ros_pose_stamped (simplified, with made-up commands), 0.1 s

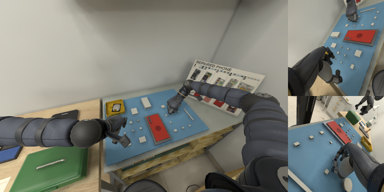R 493 -323 900, -2 4 -100, -33 94 5, 3, tips 18 33 106, 19 59 108, 7 44 69, -9 40 61, -21 39 55. L 370 32 1014, 0 0 -100, -86 51 0, 28, tips 16 -17 107, 16 -77 107, 6 -43 74, -10 -40 66, -21 -39 60. Base. Camera 131 -20 1458, 71 -18 -68, -24 -97 0
right_pose: {position: {x: 0.4928, y: -0.3226, z: 0.8999}, orientation: {x: 0.167, y: -0.986, z: -0.023, w: 0.006}}
right_gripper: {position: 0.0034}
right_thumb: {thumb_x: 0.0176, thumb_y: 0.0330, thumb_z: 0.1064}
right_index: {index_x: 0.0185, index_y: 0.0591, index_z: 0.1076}
right_middle: {middle_x: 0.0066, middle_y: 0.0438, middle_z: 0.0691}
right_ring: {ring_x: -0.0094, ring_y: 0.0400, ring_z: 0.0609}
right_little: {little_x: -0.0213, little_y: 0.0394, little_z: 0.0553}
left_pose: {position: {x: 0.3695, y: 0.0323, z: 1.0142}, orientation: {x: 0.493, y: -0.870, z: 0.001, w: 0.002}}
left_gripper: {position: 0.0281}
left_thumb: {thumb_x: 0.0164, thumb_y: -0.0170, thumb_z: 0.1065}
left_index: {index_x: 0.0163, index_y: -0.0766, index_z: 0.1074}
left_middle: {middle_x: 0.0060, middle_y: -0.0435, middle_z: 0.0744}
left_ring: {ring_x: -0.0100, ring_y: -0.0401, ring_z: 0.0660}
left_little: {little_x: -0.0211, little_y: -0.0389, little_z: 0.0599}
base: {forward: 0.0000, left: 0.0000, turn_left: 0.000}

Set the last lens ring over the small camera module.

right_pose: {position: {x: 0.4929, y: -0.3227, z: 0.9124}, orientation: {x: 0.167, y: -0.986, z: -0.023, w: 0.006}}
right_gripper: {position: 0.0000}
right_thumb: {thumb_x: 0.0180, thumb_y: 0.0359, thumb_z: 0.1050}
right_index: {index_x: 0.0190, index_y: 0.0561, index_z: 0.1063}
right_middle: {middle_x: 0.0066, middle_y: 0.0437, middle_z: 0.0676}
right_ring: {ring_x: -0.0099, ring_y: 0.0405, ring_z: 0.0602}
right_little: {little_x: -0.0210, little_y: 0.0398, little_z: 0.0545}
left_pose: {position: {x: 0.3694, y: 0.0323, z: 1.0143}, orientation: {x: 0.493, y: -0.870, z: 0.001, w: 0.002}}
left_gripper: {position: 0.0279}
left_thumb: {thumb_x: 0.0162, thumb_y: -0.0170, thumb_z: 0.1062}
left_index: {index_x: 0.0164, index_y: -0.0765, index_z: 0.1073}
left_middle: {middle_x: 0.0059, middle_y: -0.0440, middle_z: 0.0740}
left_ring: {ring_x: -0.0100, ring_y: -0.0409, ring_z: 0.0651}
left_little: {little_x: -0.0207, little_y: -0.0388, little_z: 0.0600}
